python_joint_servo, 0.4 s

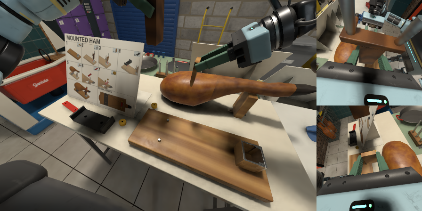R joints 119 33 -54 100 -76 70 -11, 527 -25 254, 14 80 -58, 98 -17 0, 39. L joints 142 34 -73 66 144 -88 -50, 552 115 361, -14 -83 -53, -99 16 0, 50. Torso joints 322. Base. Head 14 45. Camera 220 19 375, 69 18 -70, 25 -97 0
right.servo_j([2.069, 0.579, -0.939, 1.753, -1.325, 1.226, -0.198])
right.gripper.move(0.039)
left.servo_j([2.477, 0.598, -1.274, 1.151, 2.509, -1.533, -0.872])
left.gripper.move(0.050)
torso.move(0.322)
base.move(0.000, 0.000, 0.000)
head.move(0.248, 0.779)

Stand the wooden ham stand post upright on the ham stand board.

right.gripper.move(0.029)
left.servo_j([2.477, 0.599, -1.274, 1.150, 2.510, -1.534, -0.873])
left.gripper.move(0.040)
base.move(0.010, -0.049, 0.031)
